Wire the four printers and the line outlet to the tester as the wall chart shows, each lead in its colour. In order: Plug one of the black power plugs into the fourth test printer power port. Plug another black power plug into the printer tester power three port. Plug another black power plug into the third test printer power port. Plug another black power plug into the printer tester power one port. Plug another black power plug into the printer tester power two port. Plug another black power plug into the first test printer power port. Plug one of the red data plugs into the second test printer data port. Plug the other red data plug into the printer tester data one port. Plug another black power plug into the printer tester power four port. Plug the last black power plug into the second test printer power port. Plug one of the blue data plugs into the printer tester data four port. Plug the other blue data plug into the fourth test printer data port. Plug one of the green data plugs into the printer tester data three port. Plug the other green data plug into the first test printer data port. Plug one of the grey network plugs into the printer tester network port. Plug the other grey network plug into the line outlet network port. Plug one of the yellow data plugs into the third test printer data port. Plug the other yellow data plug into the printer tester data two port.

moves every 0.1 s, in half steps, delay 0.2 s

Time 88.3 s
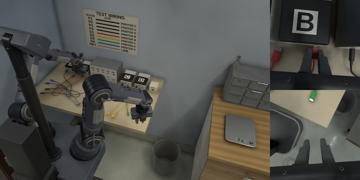C541 R515747464495598520598500520021e470641414 L411771601513591540595500469011e364674526

L499498502
L498498499
L499498498
L499498498
hold
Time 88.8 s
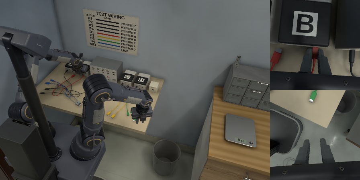C541 R515747464495598520598500520021e470641414 L411771602513590541595500469011e364674526

hold
hold
hold
L497498497
hold
hold
L497498497500500500512
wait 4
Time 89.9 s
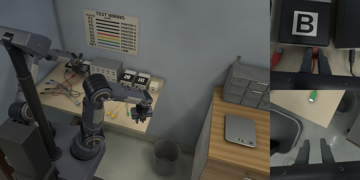C541 R515747464495598520598500520021e469641414 L411771602514590541595500469011e363673526

hold
L497492495
L495476488
L483462485500504500500
L464454488500508500500
L442462499498516499503
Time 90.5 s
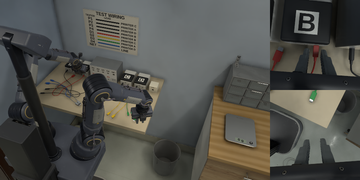C541 R515747464495598520598500520021e469641414 L410769600513590541595500469023e363672525

L430478512498528499500
L427496517500530500500
L435508518500526500500
L453514514500520500500
L469520508500512500500
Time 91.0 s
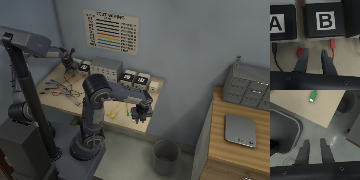C541 R515747464495598520598500520021e469641414 L395762601520590538588500452026e346670522

L482516504
hold
hold
hold
hold
